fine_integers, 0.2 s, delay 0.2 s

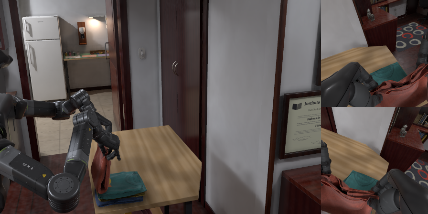R 440 -66 240, -11 38 -92, 99 1 -12, 0, tips 16 35 125, 22 50 126, 2 47 125, -12 47 121, -28 88 110. L 439 74 239, -11 -37 -92, -99 0 12, 2, tips 16 -29 124, 20 -46 124, 4 -46 125, -12 -47 121, -28 -58 109. Base. Camera 305 -1362 834, 26 92 -30, 96 -28 -3
43951,-6603,24019,-19773,-19414,-2687,0,1574,3470,12469,2188,5025,12567,236,4662,12502,-1239,4664,12124,-2818,8758,10976,43911,7408,23899,19837,-19398,2573,225,1572,-2860,12426,2018,-4611,12416,422,-4559,12495,-1232,-4708,12106,-2782,-5836,10854,0,0,0

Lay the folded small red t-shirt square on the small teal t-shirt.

46797,-6691,22446,-19470,-18682,-1437,0,2097,7582,10265,1777,2540,11271,563,3670,11906,-1249,4730,12110,-2774,8848,10977,46708,7395,22327,19528,-18695,1376,0,1718,-4730,11826,1966,-3716,12028,445,-4116,12283,-1236,-4726,12115,-2762,-5837,10850,4,-12,1
